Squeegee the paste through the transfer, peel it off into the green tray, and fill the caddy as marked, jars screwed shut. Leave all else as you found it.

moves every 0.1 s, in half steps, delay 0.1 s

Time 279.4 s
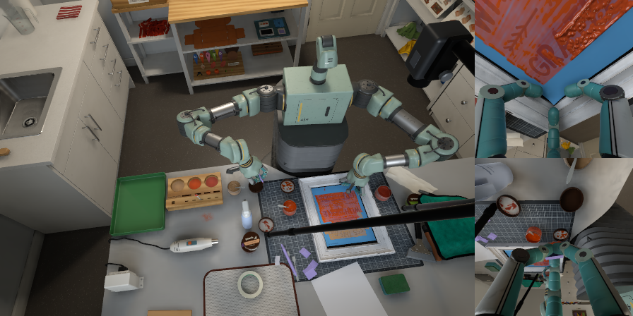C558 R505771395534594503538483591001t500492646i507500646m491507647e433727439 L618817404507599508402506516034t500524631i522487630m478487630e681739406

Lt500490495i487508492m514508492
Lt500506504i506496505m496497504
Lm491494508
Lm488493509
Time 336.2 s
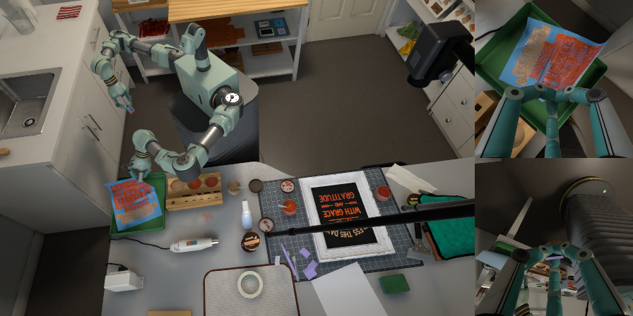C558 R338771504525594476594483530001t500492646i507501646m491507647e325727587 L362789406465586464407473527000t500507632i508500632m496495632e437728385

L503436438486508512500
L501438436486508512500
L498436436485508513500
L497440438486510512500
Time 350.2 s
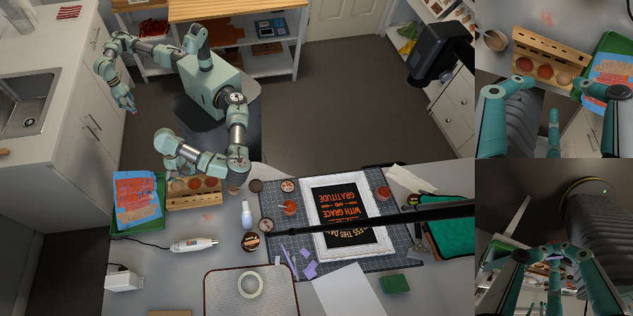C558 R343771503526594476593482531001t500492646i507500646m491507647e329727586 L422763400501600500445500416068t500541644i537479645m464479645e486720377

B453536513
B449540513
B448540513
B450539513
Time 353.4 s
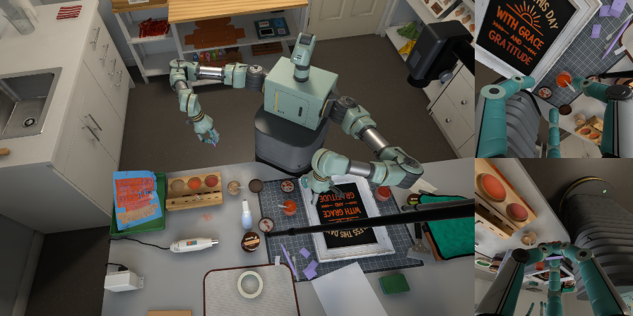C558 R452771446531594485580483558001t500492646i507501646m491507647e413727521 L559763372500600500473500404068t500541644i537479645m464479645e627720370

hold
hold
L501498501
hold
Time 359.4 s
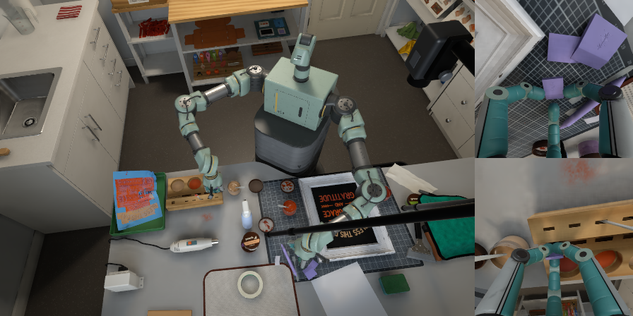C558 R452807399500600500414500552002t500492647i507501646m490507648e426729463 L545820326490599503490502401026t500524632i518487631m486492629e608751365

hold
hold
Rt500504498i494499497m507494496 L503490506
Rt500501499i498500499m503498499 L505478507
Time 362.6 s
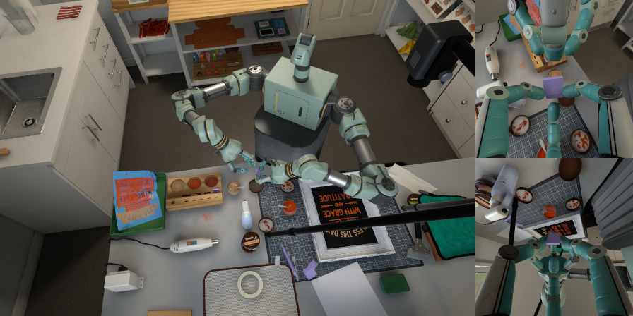C558 R494749397561577480563468571030t500477647i520511647m480511646e425725467 L505763393427564524496462592025t500523633i518487632m486492629e614743365

L500498503
hold
hold
R515512495507494507500
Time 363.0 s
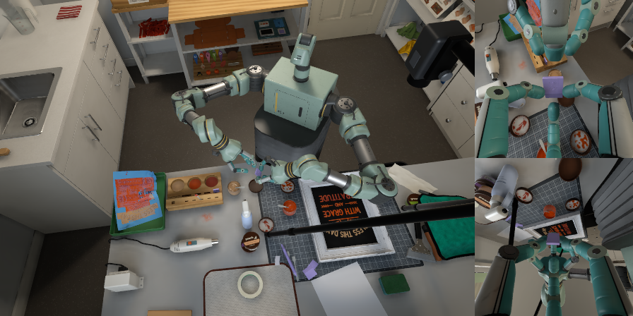C558 R494749397561577480563468571030t500477647i520511647m480511646e425725467 L505763393427564524496462592025t500523633i519487633m486492629e614743365

R529526486516490512500
R536534484516488512500
R531530487510492509500
R522524496
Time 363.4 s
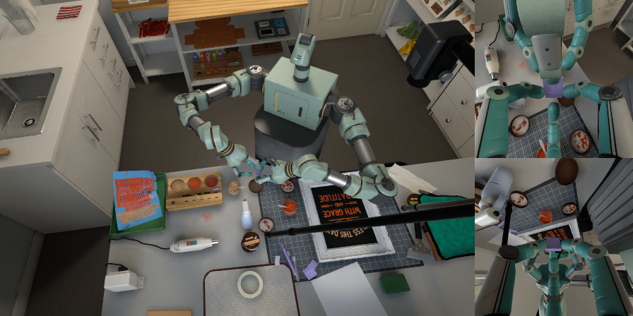C558 R498754395557581490561466572030t500477647i520511647m480511646e429724460 L505763393427564524496462592025t500523633i519487633m486492629e614743365

R516520501
R509512502
R504504501500500500500
hold
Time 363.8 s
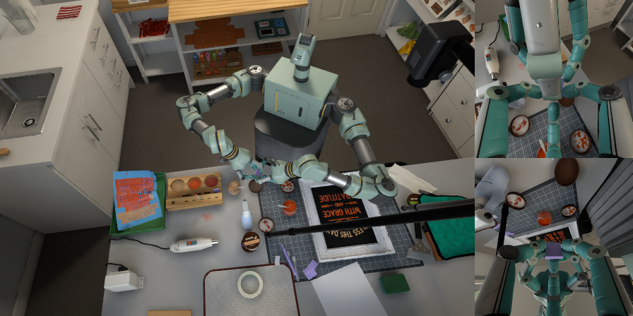C558 R501757394556582491561466572030t500477647i520511647m480511646e431725457 L505763393427564524496462592025t500523633i519487633m486492629e614743365

Rt500505500i496498500m503498500
Rm504498500
Rt500506500i495497500m504498500
Rt500506500i495497500m504498500 Li494508495
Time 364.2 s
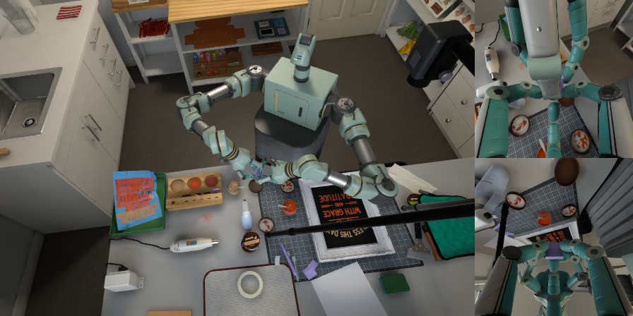C558 R501757394556582492561466572023t500482647i517510647m483510646e431725457 L505763393427564524496462592025t500523633i519487633m486492629e614743365

Rt500505500i495497500m504498500
Rt500506500i495497500m504497500
Rt500506500i495497500m504497500
Rt500506500i495497500m504497500
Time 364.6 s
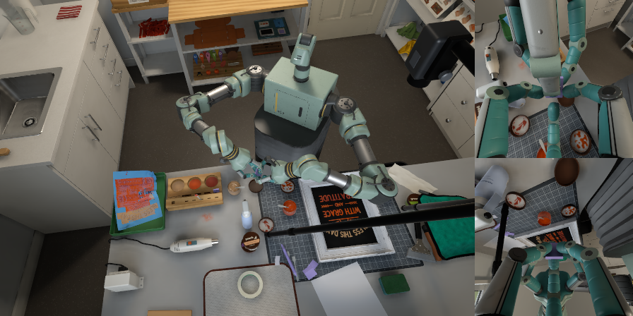C558 R501757394556582491561466572010t500488647i511506647m487507647e431725457 L505763393427564524496462592025t500523633i519487633m486492629e614743365

Rt500506500i495497500m501500500
Rt500506499i494497499m500500499
Rt500506497i495497497m506496497
Rt500511493i488493491m514491492
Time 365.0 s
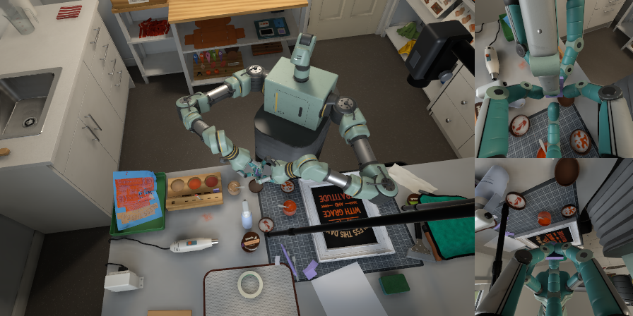C558 R501757394556582491561466572005t500492648i507504648m487508647e431725457 L505763393427564524496462592025t500523633i519487632m486492629e614743365

Rt500512492i486492489m517490490
hold
Ri487493491
hold
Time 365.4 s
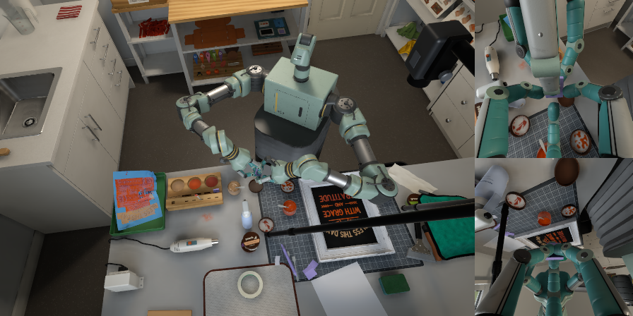C558 R501757394556582491561466572002t500493646i506503646m489507646e431725457 L505763393427564524496462592025t500524633i519487632m486492629e614743365

hold
Lt500497499i497504498
Lt500500501i499500500
Lt500502500i501499500m499499500
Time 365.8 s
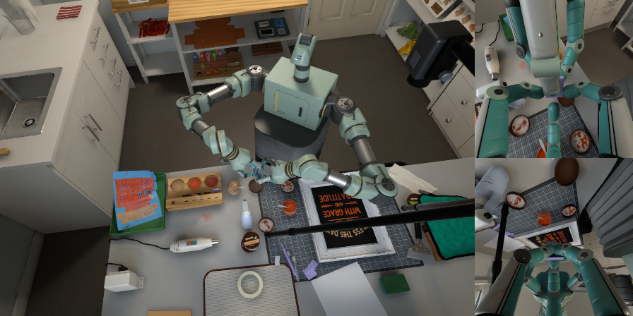C558 R501757394556582491561466572002t500493646i506503646m489507646e431725457 L505763393427564524496462592025t500524633i519487632m486492629e614743365

Lt500503499i503498500m497498500
Lt500504499i504498500m496498500
Lt500507500i507496501m491495502
Lt500507502i507497502m489494504
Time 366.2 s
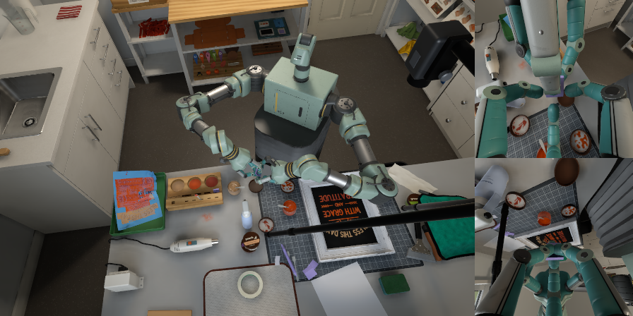C558 R501757394556582491561466572002t500493646i506503646m489507646e431725457 L505763393427564524496462592033t500528632i522485632m483490629e614743365

Li506498501m490495504
Lt500502501m494497503
Lm497498501
Lm498499501
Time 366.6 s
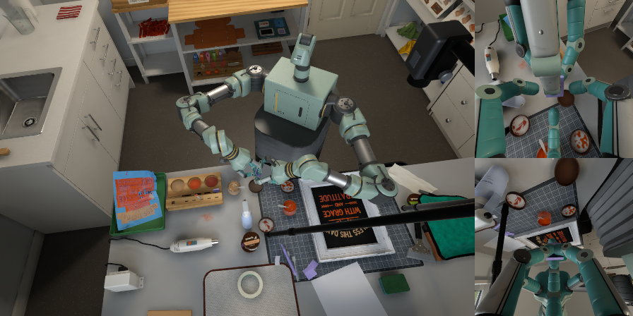C558 R501757394556582491561466572002t500493646i506503646m489507646e431725457 L505763393427564524496462592049t500534634i528483634m473484633e614743365

hold
L511488499
L529472492
R490490505499498501500 L551468479507492495500t500503504i504498505m496497505e547474511
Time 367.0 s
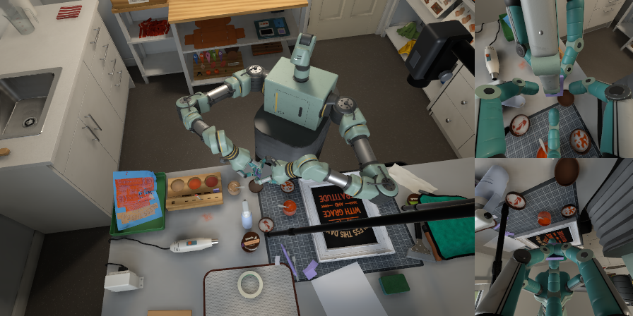C558 R501757394556582491561466572002t500493646i506503646m489507646e431725457 L506762393427564524496462592050t500533634i529483634m472484634e615743365

R475476507497496503500 L565480467518480484500t500504505
R449486508488478508500 L576504453530464470500i503499504m497498504
R425520508473450518500 L582528439541448458500
R407558507460426526500 L586544429547436451500
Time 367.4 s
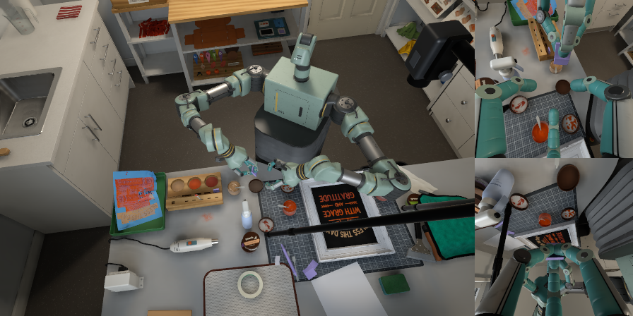C558 R495755395554583492556471578002t500493646i506503646m489507646e430723459 L518760386432570521478452585059t500537639i533481639m467481639e624738368

R400578509457414529500t500512493i486492491m516490490 L587552425549428450500
R399584510459408530500t500514492i484491489m518489489 L583554424546424450500
R400584509462406530500t500515491i482490487m520488487 L580554424540420450500
R400584509465404530500t500516491m521487487 L574556421535418453500
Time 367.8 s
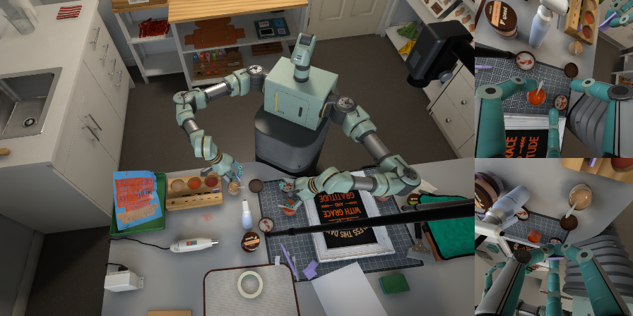C558 R477770396542590495510500600002t500494646i506503646m489507646e427724464 L534771372447583517431446548059t500537639i533481639m467481639e633737371

R398584508469404528500 L570560417530418455500
R397584509473402527500 L564564415526418456500
R398584508477400525500 L558566412522418458500
R400584509480400525500 L552566410515418460500
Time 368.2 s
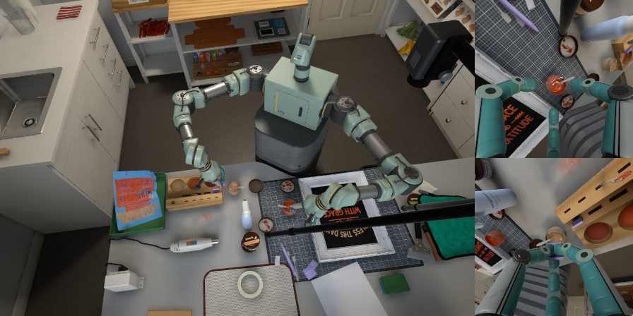C558 R458785397528596499451515586001t500494646i506503646m489507647e425726466 L547782356464593512407465495059t500537639i533481639m467481639e635737372

R400584509481398524500 L547568407511416461500
R420568508488418519500 L539568406507416463500
R452538505492450512500 L532566408505414464500
L518560403501422469500
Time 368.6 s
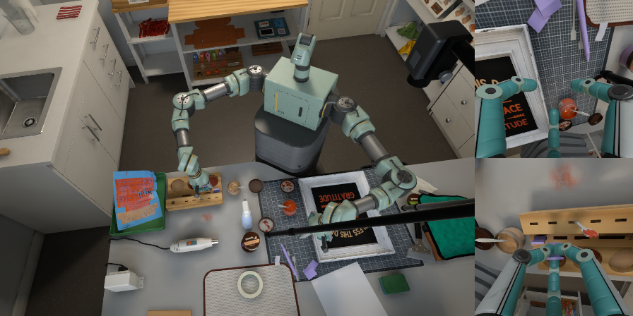C558 R441800398515599502411513544001t500494646i506503646m489507647e424729467 L556795339483598506417489445059t500537639i533481639m467481639e630738370

R497498503499496501500t500511494i487493492m515490491 L502554397497436476500
L484544393495454482500
L470536397494466486500
L465524411495474490500
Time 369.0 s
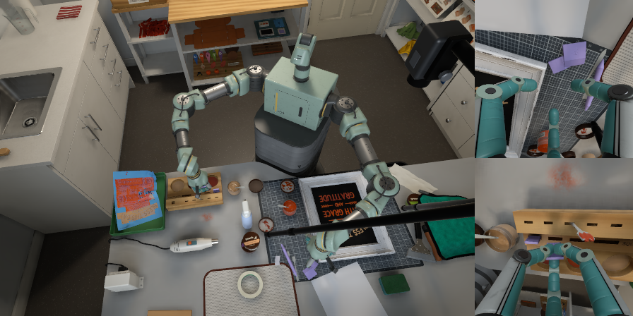C558 R440800398514599502409512540002t500493647i506503646m489507647e424730467 L557805320496600502444500417059t500537639i533481639m467481639e616741365

L472514442495484493500
L485504472
hold
R503496503
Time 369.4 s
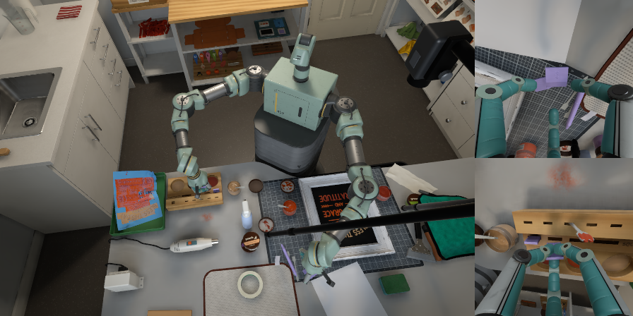C558 R440801398514599502409512540002t500493647i506503646m489507647e424730467 L553808309500600501452501412059t500537639i533481639m467481639e598742364

L500496503499500501500
hold
hold
hold
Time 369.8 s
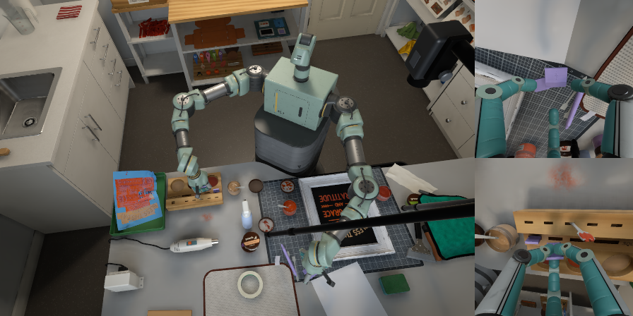C558 R440800398514599502409512540002t500493647i506503646m489507647e424730467 L553808309500600500452500412059t500537639i533481639m467481639e598742364

R501508501500502500500 L499516499500498500500
R503518500500504500500t500510495i489494493m513491492 L498534496500496500500
R501522499t500509495i490495494m512492493 L498544496500496500500
R501516499t500508496i491495495m511492494 L497536497500496500500
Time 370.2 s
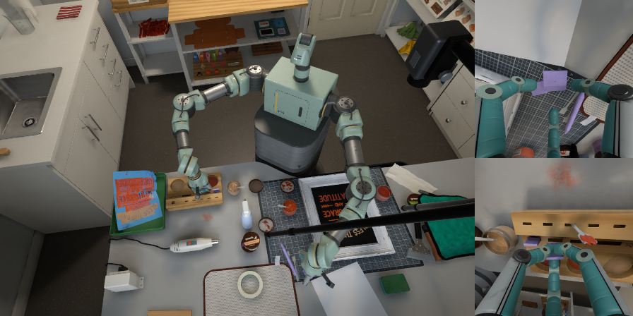C558 R440803398514599502410512541002t500493647i506503646m489507647e424731466 L553812308500600500453500411059t500537639i533481639m467481639e597744364

R497506500i491496495m510493494 L500528500
R496502502t500507496i492496495 L500520503t500498498i497501497m503502497
R494502503 L502512504i497501499m502502499
R499506501500500503500m509493494 Lt500495498i494503499m505503499
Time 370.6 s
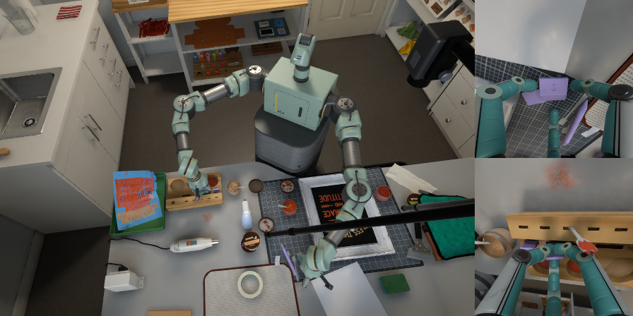C558 R440805397514599502410512542002t500493647i507503646m489507647e424732466 L552818308500600501455501411056t500536638i531482637m469482638e594747364

R503508503500500508500i493496496m509494495 L500502503t500497497i497502495m503502495
R509508502499500516500 L500502503t500498496
R511506502497500521500 L500502503t500499496i503499500m502501496
R513504501497500521500t500507497i493497496 L502500504t500502502i501500500m499499500
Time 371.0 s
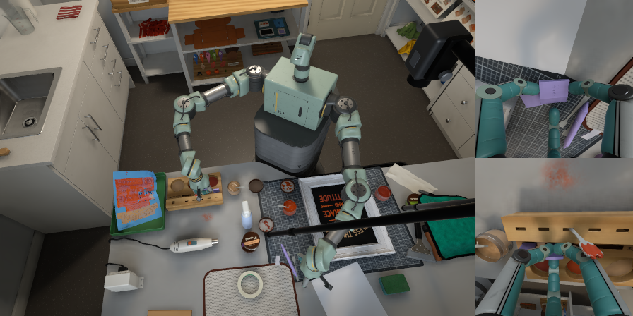C558 R440806397508600502409507542003t500493647i507503646m489507647e425732465 L552819308500600501455500411048t500533634i528484633m473484633e594748364

R509502502498500514500 Lt500500503i497502499m502501500
R504500501 Lt500496500i492505495m506503497
L502500504t500493498i491505495m508505496
Lt500494497
